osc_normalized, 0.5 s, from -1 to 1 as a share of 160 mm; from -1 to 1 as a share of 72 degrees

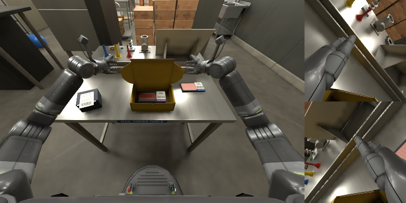R 633 -162 225, 45 86 -23, 75 -50 -44, 25, tips 56 104 74, 24 136 104, 4 153 102, -17 145 98, -40 123 85. L 633 164 226, 44 -87 -23, -75 -50 44, 31, tips 55 -104 75, 26 -144 97, 4 -155 100, -17 -145 97, -40 -123 85. Base. Head 0 47. Camera 97 0 527, 64 0 -76, 0 -100 0

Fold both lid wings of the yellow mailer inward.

[0.000, 0.000, 0.000, 0.000, 0.000, 0.000, 0.55, 0.000, 0.000, 0.000, -0.007, -0.050, 0.040, 0.000, 0.000, 0.000, 0.000, 0.000, 0.000, 0.000, 0.000, 0.000, 0.000, 0.000, 0.000, 0.000, 0.000, 0.000, 0.37, 0.000, 0.000, 0.000, 0.000, 0.000, 0.000, 0.000, 0.009, 0.006, 0.000, 0.000, 0.000, 0.000, 0.000, 0.000, 0.000, 0.000, 0.000, 0.000, 0.000]
